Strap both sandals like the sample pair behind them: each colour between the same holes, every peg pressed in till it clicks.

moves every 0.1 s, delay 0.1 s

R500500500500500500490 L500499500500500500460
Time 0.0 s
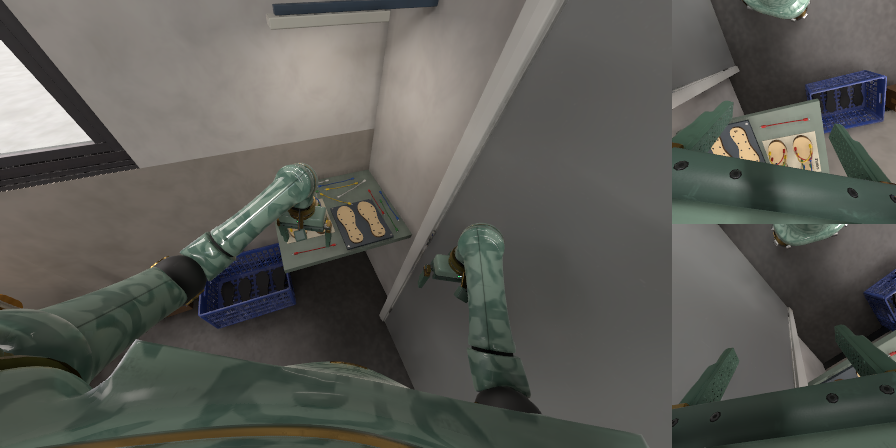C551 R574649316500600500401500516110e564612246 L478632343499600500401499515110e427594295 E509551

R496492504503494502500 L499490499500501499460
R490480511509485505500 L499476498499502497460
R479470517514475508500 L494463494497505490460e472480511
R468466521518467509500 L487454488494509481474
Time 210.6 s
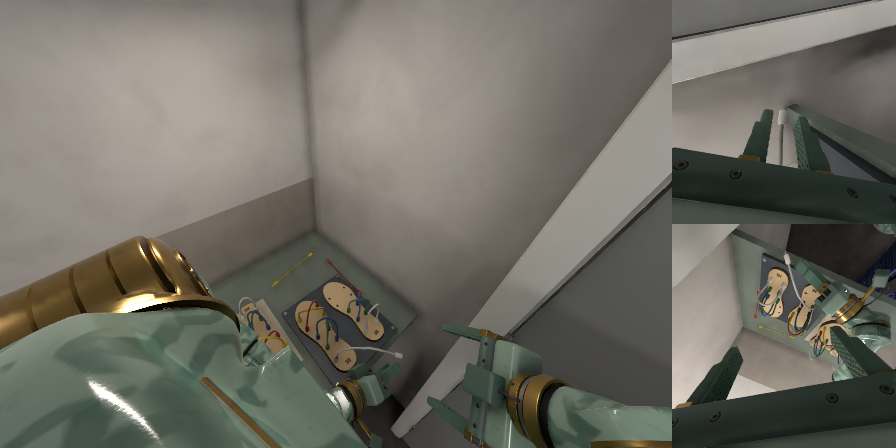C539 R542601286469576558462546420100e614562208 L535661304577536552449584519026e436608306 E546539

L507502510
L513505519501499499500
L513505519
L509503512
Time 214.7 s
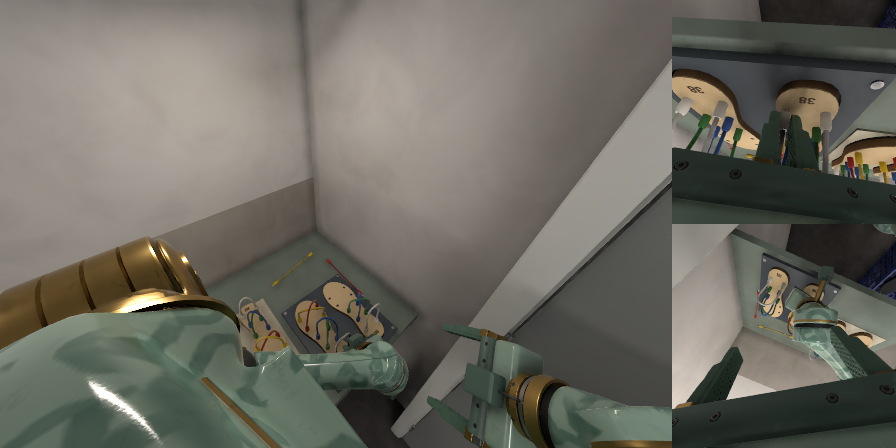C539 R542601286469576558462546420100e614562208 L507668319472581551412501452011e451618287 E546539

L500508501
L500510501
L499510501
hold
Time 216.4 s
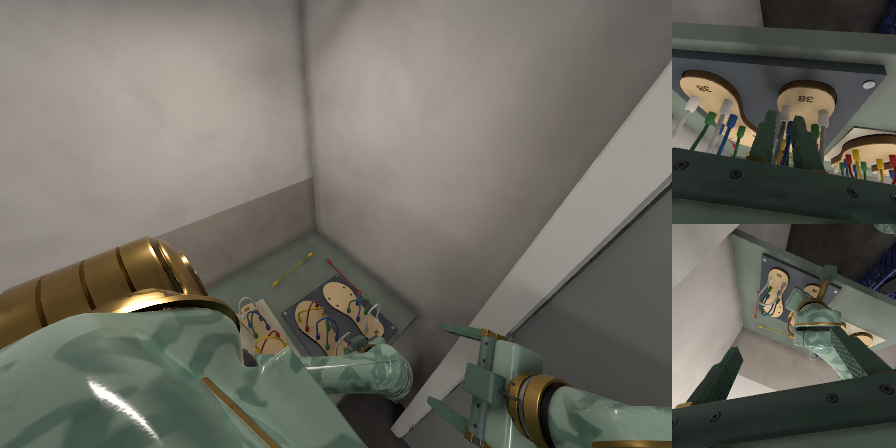C539 R542601286469576558462546420100e614562208 L509664317474581553412503453019e451618286 E546539

L527467502523520490500e492498508
L531463510529524487500e487495520
L529457520531525486500
L524453527531524487500
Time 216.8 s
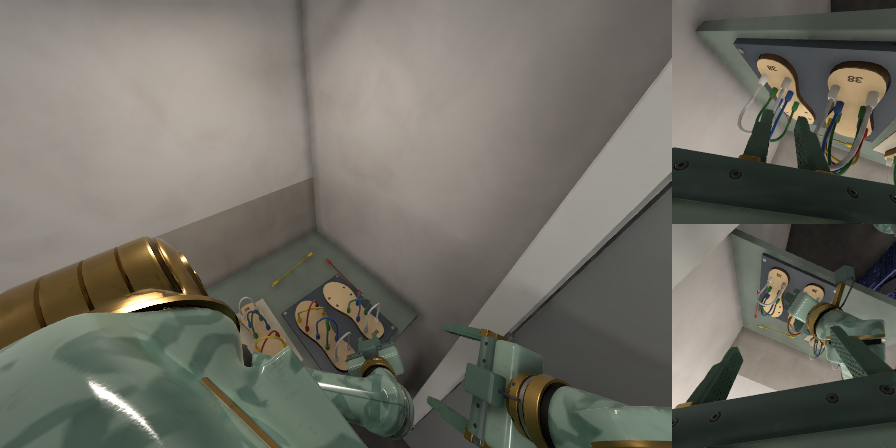C539 R542601286469576558462546420100e614562208 L521649319506559581405528487026e448617289 E546539

L521451530531524488500
L520450530530524490500
L520450530531527493500
L520452528532529496500
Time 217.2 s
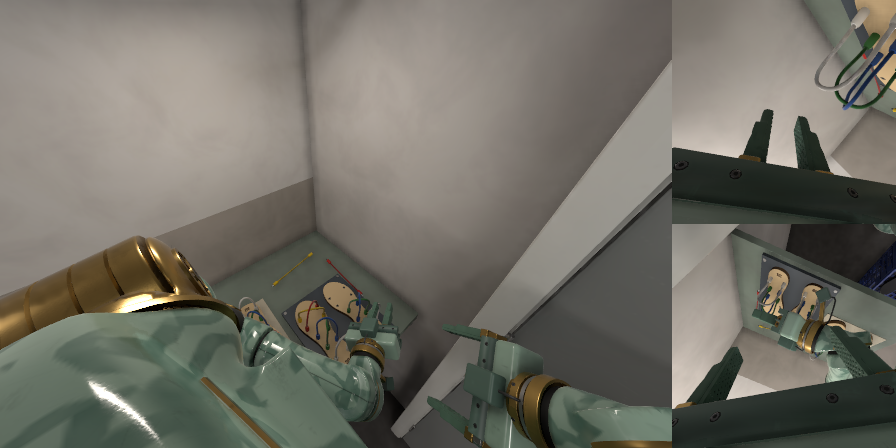C539 R542601286469576558462546420100e614562208 L529631330539522590412538529026e441610305 E546539

L519457525531531500500
L517464522531532505500
L513474519530531511500
L509485517529530517500
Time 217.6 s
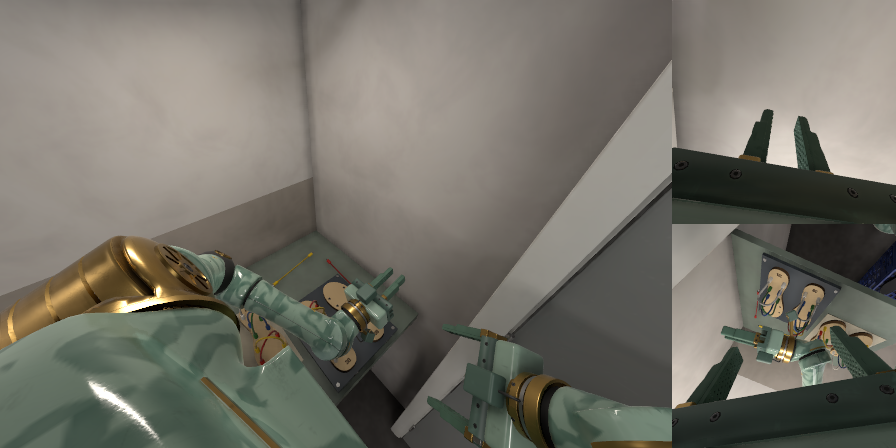C539 R542601286469576558462546420100e614562208 L538612342579483560441509580026e433593326 E546539

L504497516528527522500
L498507517527524526500
L492517518526521530500
L487525521526517533500
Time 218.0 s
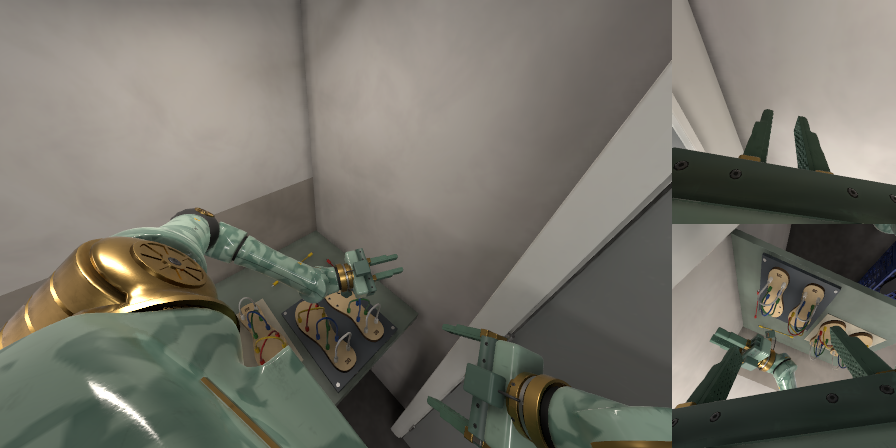C539 R542601286469576558462546420100e614562208 L539610348597493524475466590026e427574337 E546539

L482531524525513535500
L478534527524510536500
L474536531522507536500
L472536532521504536500e499497500
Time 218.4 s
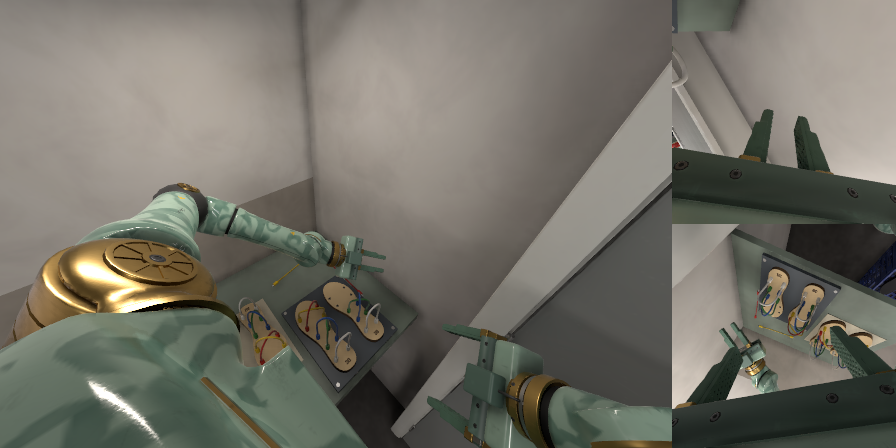C539 R542601286469576558462546420100e614562208 L531625359590543510525432569026e423562340 E546539

L469535534521501535500
L466535535520500535500
L466533539520498534500
L466531540520497534500
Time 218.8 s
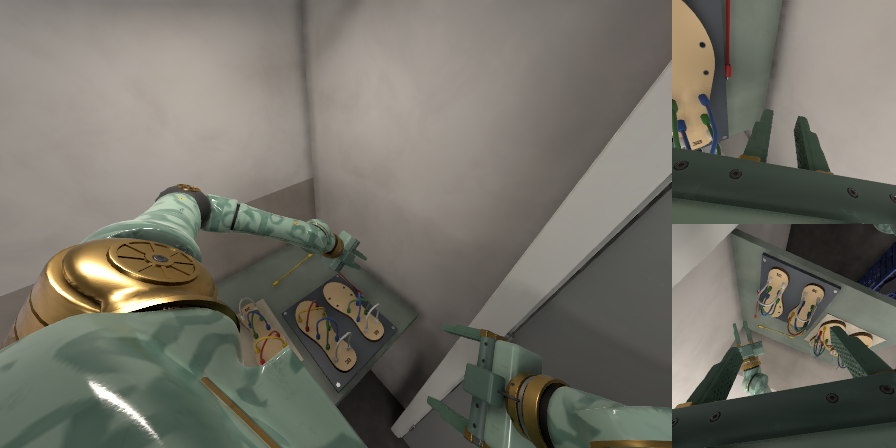C539 R542601286469576558462546420100e614562208 L517640375559577526561437548026e425562341 E546539

L466529540519496534500
L466527538518495534500
L470524532516495530500
L475520527513496526500
